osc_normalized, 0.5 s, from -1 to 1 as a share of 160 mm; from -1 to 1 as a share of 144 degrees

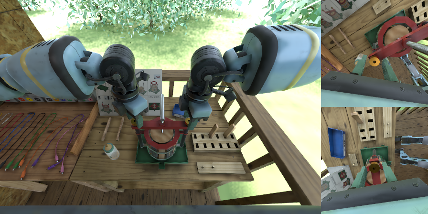R 444 -101 250, 0 1 -100, -99 -11 0, 44. L 445 91 253, 0 0 -100, -68 -73 0, 45. Base. Head 0 48. Camera 207 0 590, 67 0 -75, 0 -100 0

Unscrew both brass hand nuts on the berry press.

[-0.002, -0.005, -0.010, 0.000, 0.000, 0.000, 0.92, -0.004, 0.000, -0.015, 0.000, 0.000, 0.000, 0.91, 0.000, 0.000, 0.000, 0.000, 0.000]
